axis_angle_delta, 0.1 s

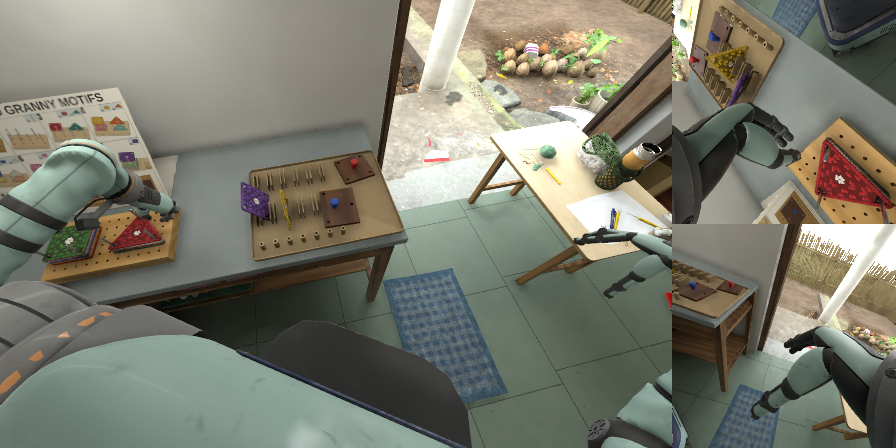R 421 -338 175, -15 40 -91, 94 34 0, 81, tips 13 -10 103, 18 89 104, 3 90 105. L 261 538 133, -10 59 -80, -55 64 54, 14, tips 13 -26 105, 17 -52 106, 3 -53 106. Base. Head 20 54. Camera 102 26 617, 48 20 -85, 34 -94 -3

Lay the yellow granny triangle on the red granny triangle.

right rotation: 0.98 -0.20 0.05 0.1; thumb: 0.0 0.0 0.0; index: 0.0 0.0 0.0
left position: 2.4 -5.5 -0.3; rotation: -0.50 -0.79 -0.37 6.9; thumb: 0.0 0.1 0.0; index: 0.0 -0.1 0.0; middle: 0.0 -0.1 0.0
